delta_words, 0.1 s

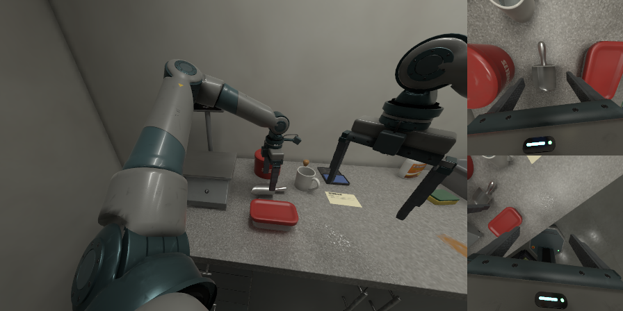R 300 260 268, 0 100 0, 61 0 -79, 128. L 156 443 547, 0 100 0, 4 0 -100, 108. Camera 529, 0 51 86, 100 0 0

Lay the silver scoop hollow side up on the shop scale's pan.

R right 0 tipaway 0 L down 5 away 1 cw 1
